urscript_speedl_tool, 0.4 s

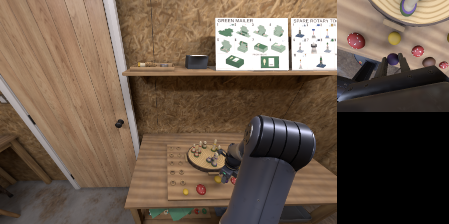R 330 657 378, 0 100 0, 78 0 62, 32. Base. Camera 760, 0 49 87, 100 0 0

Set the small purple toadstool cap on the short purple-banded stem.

speedl(in_tool([0.145, 0.069, -0.157, 0.00, -0.02, -0.57]), a=5)
rq_move(255)
set_base([0.000, 0.000, 0.000])
